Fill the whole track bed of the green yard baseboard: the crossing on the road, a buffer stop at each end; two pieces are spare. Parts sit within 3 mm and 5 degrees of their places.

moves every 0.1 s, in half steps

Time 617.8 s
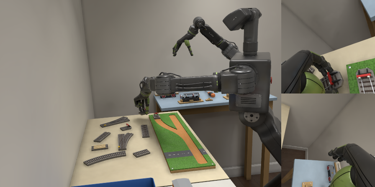C514 R566553695501600500409500541096t515488623i521606624m504606625r487607622l472604602e646553698 L498627638500600500550500414033t515479625i524431626m506430625r490460561l479461554e524567542

L577476497500438500500m500505499r500499497l500499498e505498514
L588492498500430500500e513512536
L592494499502424499500e522506555
L595496499502422499500r500499498l500499499e533504577
L591502498499426498500e541518584
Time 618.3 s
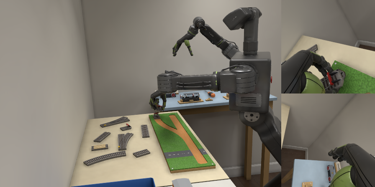C514 R566553695501600500409500541096t515488623i521606624m504606625r487607622l472604602e646553698 L521624638500600501592501461033t515479625i524431625m506430625r490459558l479459552e528567552

L585504497499434498500e544536575
L571514496499444498500t500487497r499499499l500499499
L556522497499456498500
L537526497499470498500
L523524496499482498500
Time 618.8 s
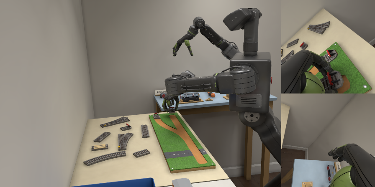C514 R566553695501600500409500541096t515488623i521606624m504606625r487607622l472604602e645553698 L537627638500600501600500505033t514479624i524431625m506430625r490458556l478458551e538575567

L510514496
hold
hold
L499504498500496500500
L494512500500492500500
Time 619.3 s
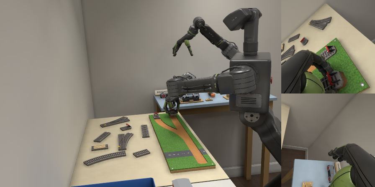C514 R566553695501600500409500541096t515488623i521606624m504606625r487607622l472604602e645553698 L539631638500600500599500512033t514479624i524431625m506430625r490458556l478458551e539577568

L496516498
L497514497
L500510497
L500506497t501491499i500505499m500504499r500499500
Lt500497500i500502500m500501500
